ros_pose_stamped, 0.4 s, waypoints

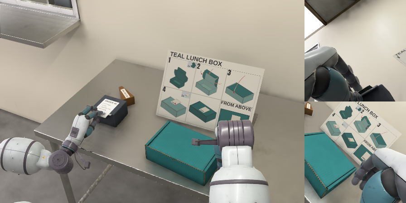R 620 -545 190, 4 1 -100, 98 20 4, 50, tips 21 23 153, 30 93 154, 6 93 155. L 799 26 77, 97 -9 -21, -21 1 -98, 0, tips 22 -48 154, 30 -68 155, 6 -68 154. Base. Camera -169 -669 1023, 73 33 -61, 38 -93 -5
right_pose: {position: {x: 0.6199, y: -0.5445, z: 0.1902}, orientation: {x: 0.633, y: 0.774, z: 0.016, w: 0.011}}
right_gripper: {position: 0.0495}
right_thumb: {thumb_x: 0.0214, thumb_y: 0.0230, thumb_z: 0.1535}
right_index: {index_x: 0.0303, index_y: 0.0928, index_z: 0.1544}
right_middle: {middle_x: 0.0059, middle_y: 0.0932, middle_z: 0.1546}
left_pose: {position: {x: 0.7991, y: 0.0262, z: 0.0766}, orientation: {x: -0.526, y: 0.572, z: -0.467, w: 0.422}}
left_gripper: {position: 0.0000}
left_thumb: {thumb_x: 0.0216, thumb_y: -0.0482, thumb_z: 0.1538}
left_index: {index_x: 0.0301, index_y: -0.0678, index_z: 0.1549}
left_middle: {middle_x: 0.0057, middle_y: -0.0683, middle_z: 0.1542}
base: {forward: 0.0000, left: 0.0000, turn_left: 0.000}

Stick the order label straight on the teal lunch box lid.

right_pose: {position: {x: 0.6206, y: -0.5443, z: 0.1899}, orientation: {x: 0.634, y: 0.773, z: 0.017, w: 0.009}}
right_gripper: {position: 0.0502}
right_index: {index_x: 0.0297, index_y: 0.0926, index_z: 0.1543}
right_middle: {middle_x: 0.0056, middle_y: 0.0941, middle_z: 0.1549}
left_pose: {position: {x: 0.7967, y: 0.0261, z: 0.0814}, orientation: {x: -0.524, y: 0.570, z: -0.469, w: 0.425}}
left_gripper: {position: 0.0008}
left_thumb: {thumb_x: 0.0226, thumb_y: -0.0570, thumb_z: 0.1498}
left_index: {index_x: 0.0299, index_y: -0.0584, index_z: 0.1524}
left_middle: {middle_x: 0.0057, middle_y: -0.0654, middle_z: 0.1532}
base: {forward: -0.0001, left: 0.0000, turn_left: 0.000}
